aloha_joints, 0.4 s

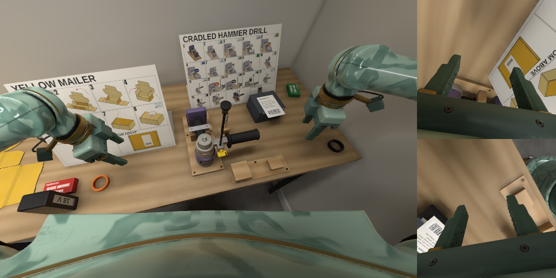R joints 90 67 -93 120 116 -108 9, 388 -321 156, -2 -9 -100, -98 18 0, 55. L joints 25 71 -30 137 106 -99 17, 323 265 139, 10 -25 -96, 92 38 0, 70. Torso joints 390. Base. Camera 116 0 551, 51 -1 -86, -1 -100 0
[0.438, 1.245, -0.521, 2.400, 1.851, -1.729, 0.301, 0.64, 1.567, 1.164, -1.630, 2.098, 2.033, -1.885, 0.158, 0.50, 0.390, 0.000, 0.000, 0.000]

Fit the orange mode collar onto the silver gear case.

[0.134, 1.572, -0.449, 2.430, 1.605, -1.241, 0.373, 0.64, 1.480, 1.273, -1.632, 1.921, 1.933, -1.832, 0.025, 0.50, 0.390, 0.000, 0.000, 0.000]
